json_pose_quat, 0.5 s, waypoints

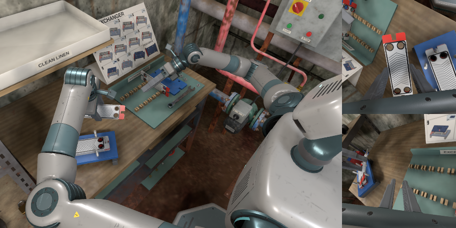R 630 -275 126, 53 55 -65, 10 -80 -60, 20. L 706 -53 137, 15 -34 -93, -46 81 -37, 59. Base. Camera 231 381 848, 24 -61 -75, -87 -48 11
{"right": {"position": [0.630, -0.275, 0.126], "rotation": [0.315, -0.907, 0.043, -0.276], "gripper": 0.020}, "left": {"position": [0.706, -0.053, 0.137], "rotation": [0.031, -0.247, 0.951, -0.185], "gripper": 0.059}, "base": [0.000, 0.000, 0.000]}

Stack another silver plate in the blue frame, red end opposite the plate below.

{"right": {"position": [0.600, -0.377, 0.108], "rotation": [0.030, -0.940, 0.080, -0.331]}, "left": {"position": [0.691, 0.065, 0.124], "rotation": [0.003, -0.366, 0.930, -0.014], "gripper": 0.053}}
